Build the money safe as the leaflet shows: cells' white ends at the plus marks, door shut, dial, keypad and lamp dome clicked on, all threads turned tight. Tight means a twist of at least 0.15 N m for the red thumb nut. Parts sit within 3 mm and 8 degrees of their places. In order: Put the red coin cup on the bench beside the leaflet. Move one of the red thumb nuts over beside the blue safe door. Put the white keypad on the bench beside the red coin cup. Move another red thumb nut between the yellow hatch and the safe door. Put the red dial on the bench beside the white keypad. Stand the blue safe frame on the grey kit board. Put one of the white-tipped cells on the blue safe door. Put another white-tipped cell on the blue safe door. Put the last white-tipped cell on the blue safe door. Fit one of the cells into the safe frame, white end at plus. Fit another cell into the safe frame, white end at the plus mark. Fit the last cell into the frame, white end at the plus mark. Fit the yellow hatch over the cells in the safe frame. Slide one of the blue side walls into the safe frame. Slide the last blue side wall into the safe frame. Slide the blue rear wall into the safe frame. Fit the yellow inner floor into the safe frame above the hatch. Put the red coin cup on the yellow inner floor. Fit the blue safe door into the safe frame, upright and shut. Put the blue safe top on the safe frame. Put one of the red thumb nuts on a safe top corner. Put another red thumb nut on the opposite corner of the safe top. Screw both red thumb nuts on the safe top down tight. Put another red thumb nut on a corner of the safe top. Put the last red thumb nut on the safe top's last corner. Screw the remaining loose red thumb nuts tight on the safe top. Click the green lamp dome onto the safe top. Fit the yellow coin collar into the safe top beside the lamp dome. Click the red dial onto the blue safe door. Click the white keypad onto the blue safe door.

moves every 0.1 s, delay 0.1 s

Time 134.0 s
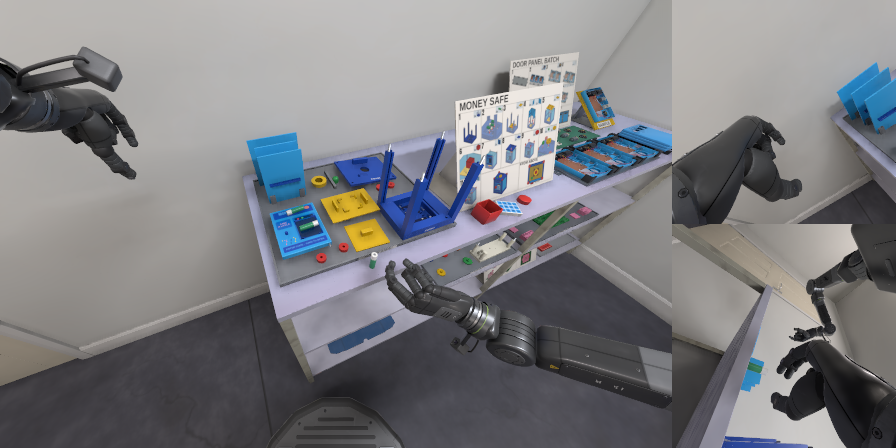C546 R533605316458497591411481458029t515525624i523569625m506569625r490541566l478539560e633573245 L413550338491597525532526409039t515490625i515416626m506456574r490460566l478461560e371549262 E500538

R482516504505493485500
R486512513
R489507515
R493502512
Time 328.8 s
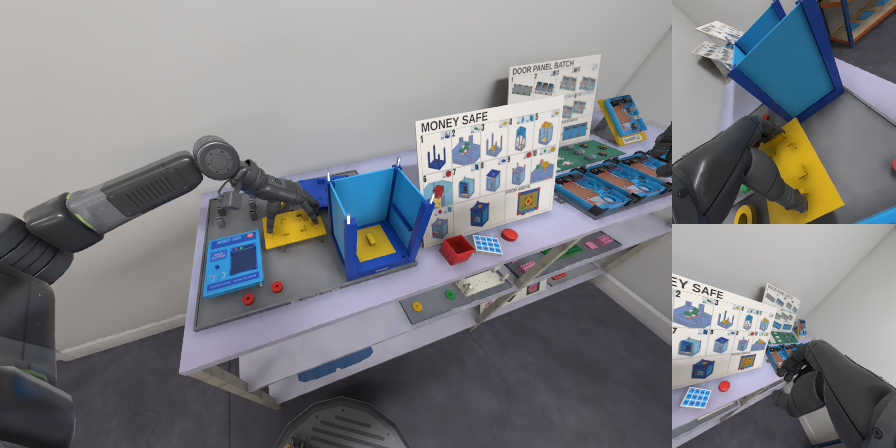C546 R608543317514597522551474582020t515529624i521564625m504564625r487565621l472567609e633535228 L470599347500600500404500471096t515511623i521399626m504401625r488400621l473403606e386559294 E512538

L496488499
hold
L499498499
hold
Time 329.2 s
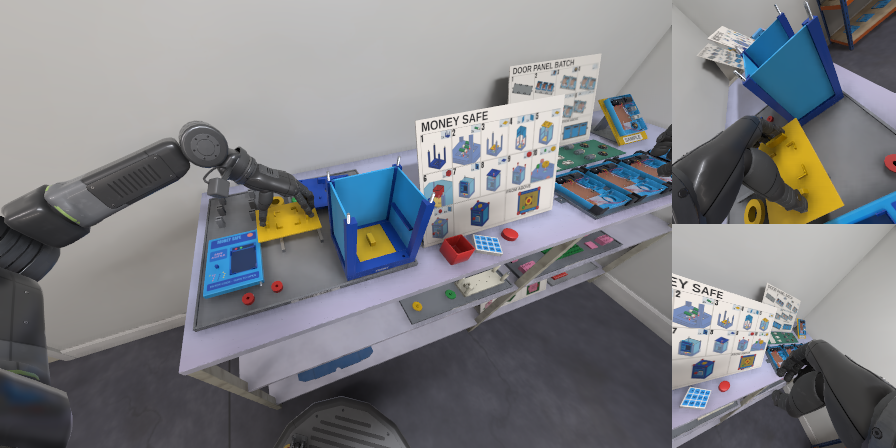C546 R608542317514597522551474582020t515529624i521564625m504564625r487565621l472567609e633534228 L469594346500600500404500471096t515511623i521398625m504401625r487401622l473403606e385557294 E512538

hold
hold
L500473499
L500448499
L500431500
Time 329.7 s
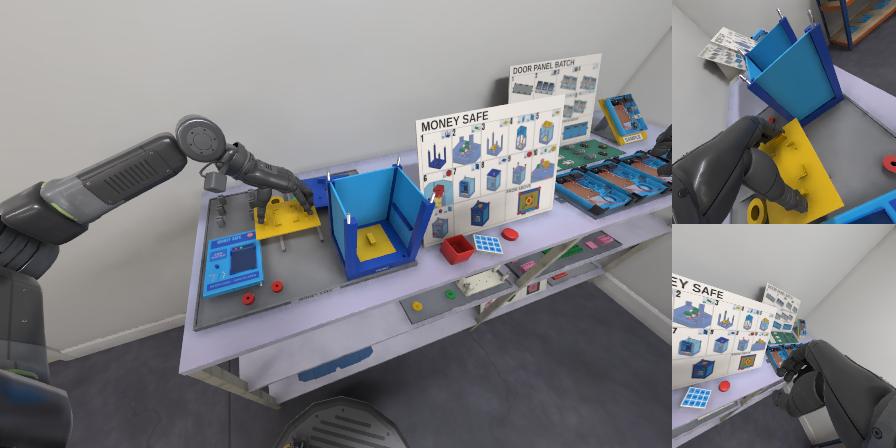C546 R608542317514597522551474582020t515529624i521564625m504564625r487565621l472567609e633534228 L469588346500600500404500471096t515511623i521398626m504401625r487401622l473403606e385556294 E512538

L501433499t500484504i499509502e511474510
L504438498e514473511
L510445497e516476512
L522455494i500507502r500503500e521479515
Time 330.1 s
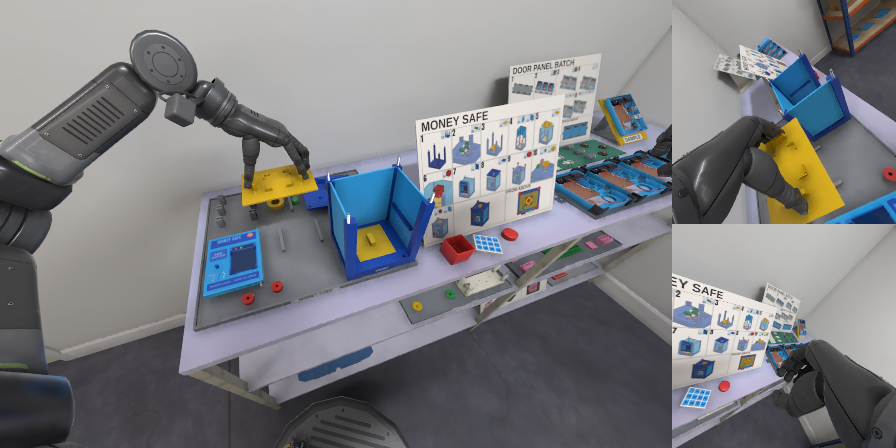C546 R608543317514597522551474582020t515529624i521564625m504564625r487565621l472567609e633535228 L470564346500600500404500471096t515512623i521399626m504401625r487401622l473403606e389547297 E512538

L534466492e525482517
L548479489500501499500e530484519
L558490487e535488521
L564498486e539489521
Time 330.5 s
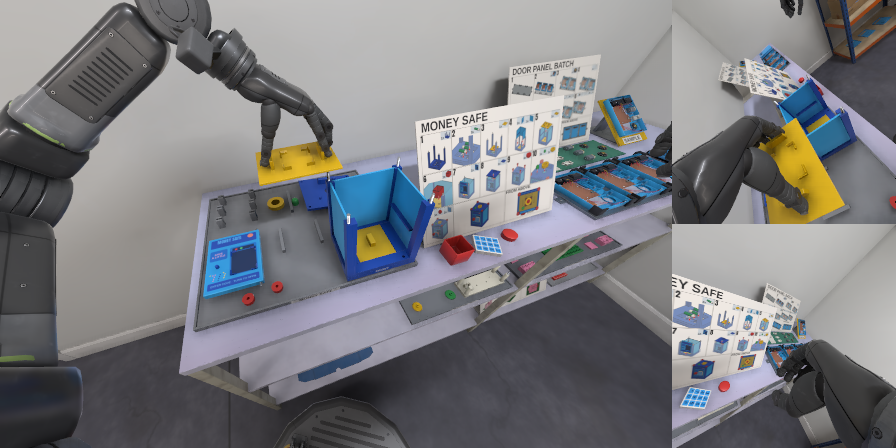C546 R608543317514597522551474582020t515529624i521564625m504564625r487565621l472567609e633535228 L484552343501600500404501471096t515512623i521398626m504401625r487401621l473403606e399539304 E512538

L565499486500500499500e540490519
L560499487500500498500e542490517
L553500488e537493513
L540504490
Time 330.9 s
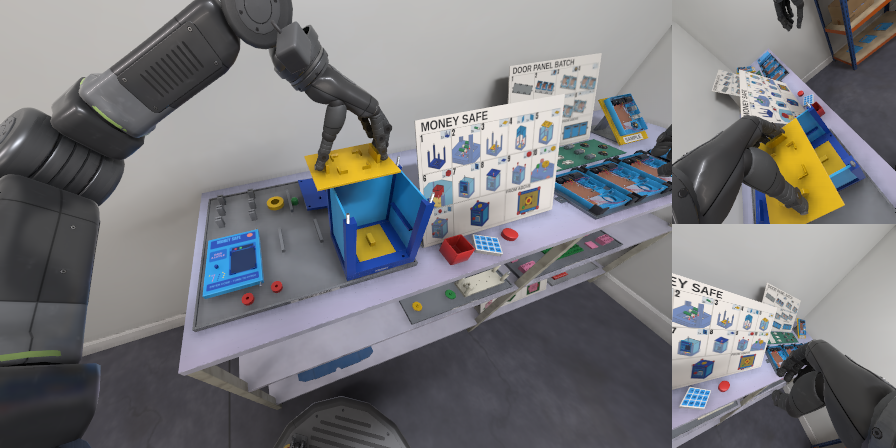C546 R608542317514597522551474582020t515529624i521564625m504564625r487565621l472567609e632535228 L508552338502600499404501472096t515512623i521398626m504401625r487401621l473403606e414535311 E512538

L526509493
L512510497
L503506499
L499502499500500499500
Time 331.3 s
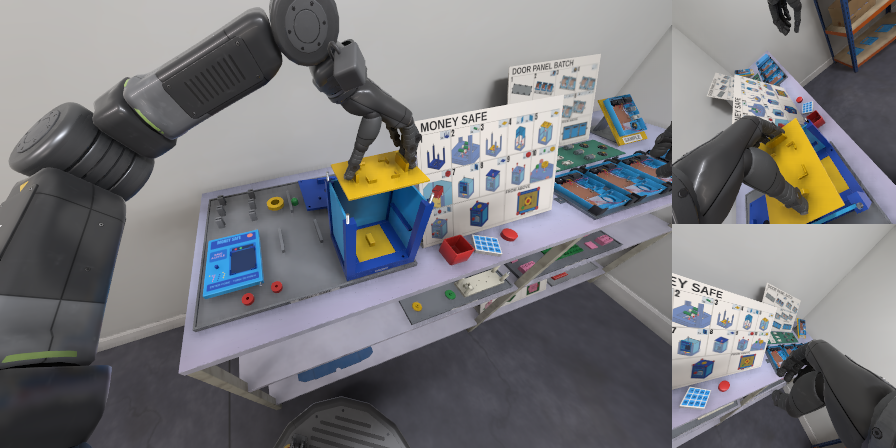C546 R607543317514597522551474582020t515529624i521564625m504564625r487565621l472567609e632535228 L518555336502600500404502472096t515512623i521398626m504401625r487401621l473403606e423535314 E512538

hold
hold
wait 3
Lt498483504m501506500r501504501
L497499499
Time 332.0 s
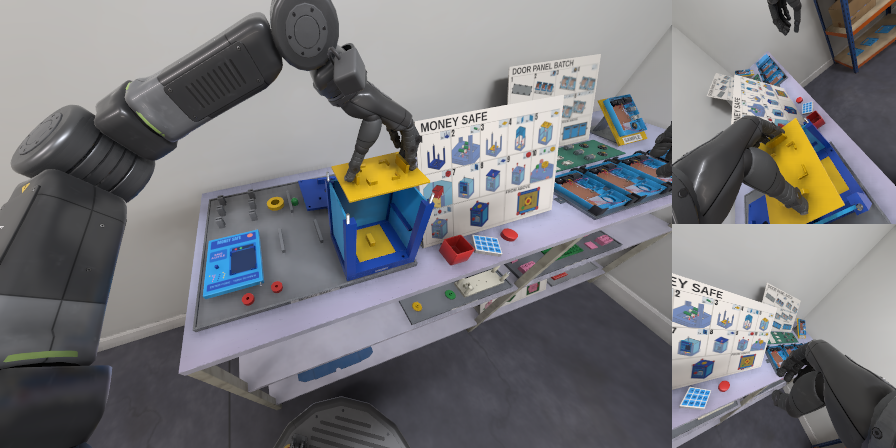C546 R608543317514597522551474582020t515529624i521564625m504564625r487565621l472567609e632535228 L519556336503600499404503472096t515512623i521398626m504401625r487401621l473403606e422536314 E512538

hold
hold
hold
L500505499500500502500t500483504r500503500
